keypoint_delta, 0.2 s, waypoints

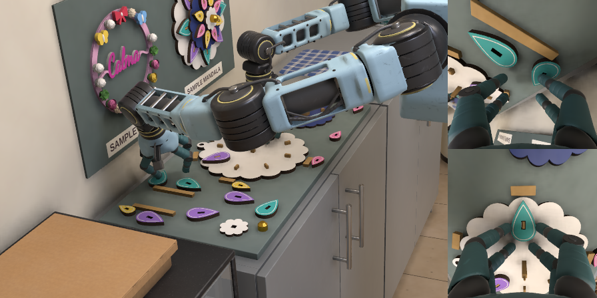R 33 709 1513, 1 100 1, 89 -1 -46, 36, tips 19 -24 131, 19 28 131, -19 18 130, -19 -19 130. L -179 698 1375, 14 87 47, -99 15 1, 46, tips 18 31 131, 19 -31 131, -19 -31 131, -19 31 131. Base. Camera 747, -4 44 90, 100 9 0

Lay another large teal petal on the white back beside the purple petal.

R500501500496499502504499498t500497500i500503500m500503500r500497500 L499501500497501500505499499t500500500i500500500m500500500r500500500 B500500500
